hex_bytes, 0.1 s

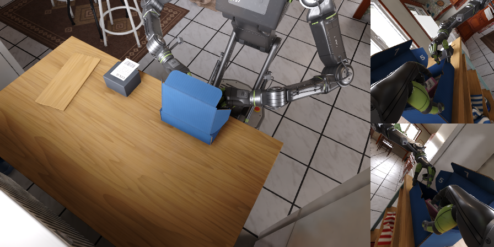R 14 836 683, 34 84 -42, 52 -54 -66, 30, tips 16 16 125, 15 77 125, 6 43 75, -10 41 66, -22 39 60. L 141 835 607, -53 84 11, 83 54 -16, 49, tips 16 -3 124, 15 -91 125, 7 -43 74, -10 -40 66, -21 -39 60. Base. Camera 918, 0 85 52, 100 0 0

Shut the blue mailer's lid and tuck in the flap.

7C080E80A8068097F8B088008008008008008008008008008008008008008008007C87E380B81B7F67E87D2800800800800800800800800800800800800800800800800800800
